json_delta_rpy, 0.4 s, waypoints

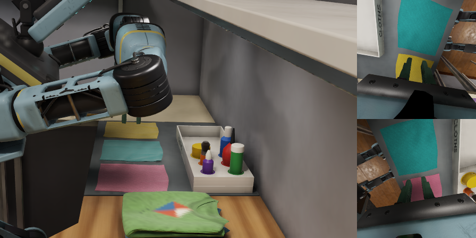R 421 -70 893, -1 -1 -100, 98 -18 -1, 26. L 449 71 899, 0 0 -100, -98 18 0, 25. Base. Camera 240 -1248 1239, 24 93 -28, 97 -24 5

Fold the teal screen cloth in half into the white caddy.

{"right": {"position": {"x": -0.1, "y": -2.3, "z": -72.5}, "rotation": {"roll": 0.0, "pitch": 0.0, "yaw": 0.5}}, "left": {"position": {"x": -1.0, "y": -4.0, "z": -78.4}, "rotation": {"roll": 0.0, "pitch": 0.0, "yaw": 0.5}}, "base": {"forward": -0.1, "left": 0.0, "turn_left": 0.0}}
